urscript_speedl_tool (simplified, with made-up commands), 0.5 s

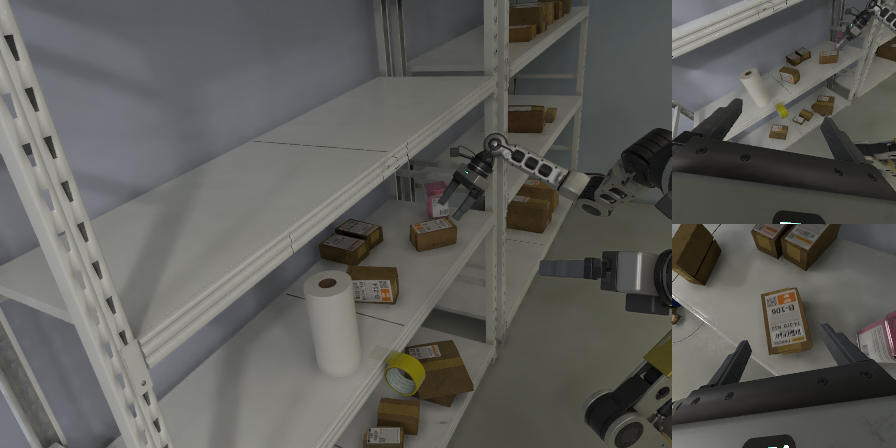R 235 660 1357, -65 75 -13, -20 0 98, 97. L 280 422 619, -50 38 78, 84 43 32, 110. Camera 1360, -6 44 90, 99 13 0

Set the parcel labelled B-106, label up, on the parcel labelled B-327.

right: speedl(in_tool([-0.002, 0.005, 0.010, 0.00, 0.00, 0.00]), a=5)
right: rq_move(30)
left: speedl(in_tool([0.000, 0.000, 0.000, 0.00, 0.00, 0.00]), a=5)
left: rq_move(0)
